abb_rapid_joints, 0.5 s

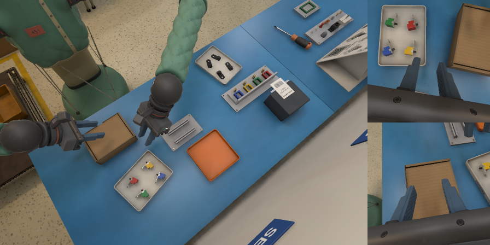R joints 111 47 -100 109 -57 48 -40, 752 -49 1021, 11 70 -70, 99 -1 15, 44. L joints 109 38 -100 90 -58 62 -44, 874 64 1020, 10 -55 -83, -99 -2 -11, 30. Torso joints 481. Base. Camera 1102 27 1692, -27 24 -93, 61 79 3
T_ROB_R: MoveAbsJ [110.6,47.0,-100.2,109.1,-56.6,48.0,-39.7], vmax, fine, tool0;
T_ROB_R: g_MoveTo 44.5;
T_ROB_L: MoveAbsJ [108.9,37.7,-99.5,89.5,-58.0,62.2,-43.8], vmax, fine, tool0;
T_ROB_L: g_MoveTo 29.9;
Set_torso [480.6];
Set_base [0.0,0.0,0.0];

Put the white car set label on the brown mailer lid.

T_ROB_R: MoveAbsJ [108.3,43.8,-97.8,97.4,-47.3,57.8,-44.3], vmax, fine, tool0;
T_ROB_L: MoveAbsJ [113.4,46.3,-102.3,92.7,-67.2,62.7,-47.0], vmax, fine, tool0;
Set_base [0.1,-0.2,0.0];
